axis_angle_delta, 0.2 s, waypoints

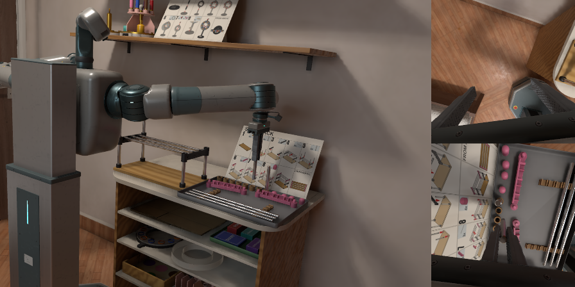R 629 -464 168, 1 0 -100, -100 5 -1, 15. L 419 480 261, 0 0 -100, 39 -92 0, 128. Base. Camera -956 -1132 602, 85 47 -22, 50 -86 8

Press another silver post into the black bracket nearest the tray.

right position: -4.0 4.8 3.0; rotation: 0.37 0.93 -0.04 0.4; gripper: 0.0
left position: 0.0 0.0 0.0; rotation: -0.99 -0.13 0.03 0.1
base: 0.0 0.0 0.0
